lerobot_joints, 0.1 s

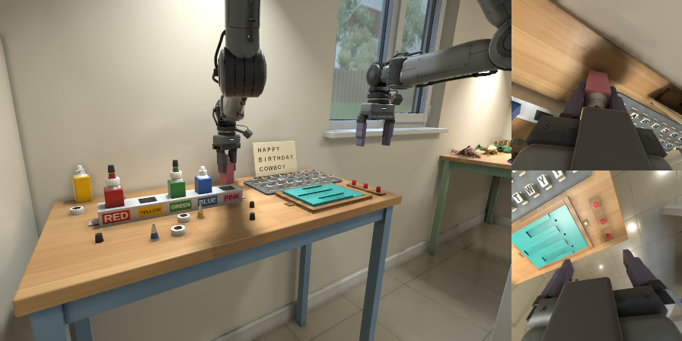R joints -38 -1 2 131 -2 -94 0, 220 -250 180, 0 0 -100, 0 -100 0, 94. L joints 4 -2 -8 79 11 -83 31, 445 191 66, 0 0 -100, 55 -84 0, 43. Torso joints 692. Base. Camera -459 378 269, 93 -30 -22, -31 -95 2
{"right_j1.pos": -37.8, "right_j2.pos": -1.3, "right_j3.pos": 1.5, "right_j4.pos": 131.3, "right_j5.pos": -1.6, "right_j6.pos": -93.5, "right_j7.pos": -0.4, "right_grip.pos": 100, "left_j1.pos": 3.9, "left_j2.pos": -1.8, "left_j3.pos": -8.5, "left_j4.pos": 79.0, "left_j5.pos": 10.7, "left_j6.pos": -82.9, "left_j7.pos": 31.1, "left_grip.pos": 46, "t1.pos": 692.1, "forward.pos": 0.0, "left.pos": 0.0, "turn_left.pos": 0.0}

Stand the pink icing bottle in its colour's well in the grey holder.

{"right_j1.pos": -38.0, "right_j2.pos": -1.3, "right_j3.pos": 1.5, "right_j4.pos": 131.4, "right_j5.pos": -1.6, "right_j6.pos": -93.4, "right_j7.pos": -0.4, "right_grip.pos": 100, "left_j1.pos": -1.6, "left_j2.pos": 0.0, "left_j3.pos": -9.2, "left_j4.pos": 89.5, "left_j5.pos": 9.5, "left_j6.pos": -87.9, "left_j7.pos": 28.8, "left_grip.pos": 37, "t1.pos": 692.1, "forward.pos": 0.0, "left.pos": 0.0, "turn_left.pos": 0.0}
